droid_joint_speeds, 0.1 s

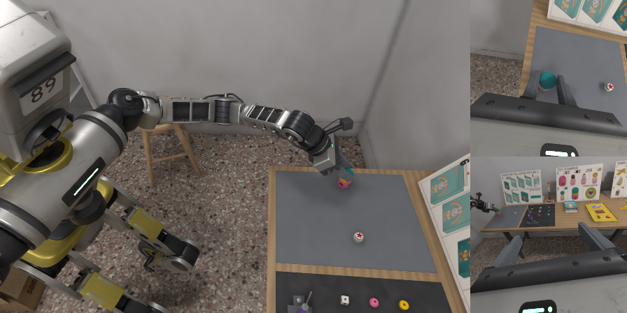R joints -10 58 90 144 -69 89 9, 260 -325 286, 89 34 -29, 39 -91 13, 110. L joints 56 45 -39 89 -143 77 37, 630 342 55, 68 13 -72, 20 -98 1, 32. Torso joints 242. Base. Camera 568 -222 691, -29 60 -74, 93 37 -6

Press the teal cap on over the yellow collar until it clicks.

[0.00, -0.01, -0.01, 0.00, 0.00, 0.00, -0.01, 0.00, 0.08, -0.04, 0.00, -0.03, 0.01, 0.06, -0.03, 0.82, 0.001, 0.000, 0.000, 0.00]
